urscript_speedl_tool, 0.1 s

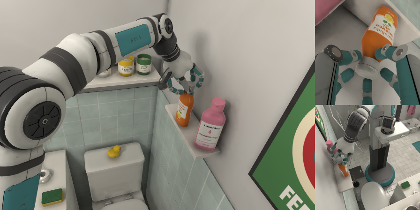R 151 405 657, 53 82 21, -11 -18 98, 46, tips 0 -30 147, 31 -10 147, 19 26 147, -19 26 147, -31 -10 147. Camera 584, 6 61 79, 100 -10 0

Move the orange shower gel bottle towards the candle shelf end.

speedl(in_tool([0.000, 0.000, 0.000, 0.00, 0.00, 0.00]), a=5)
rq_move(196)
set_thumb([0.000, 0.018, 0.000])
set_index([-0.015, 0.006, 0.000])
set_middle([-0.014, -0.015, 0.000])
set_ring([0.000, 0.000, 0.000])
set_little([0.015, 0.006, 0.000])
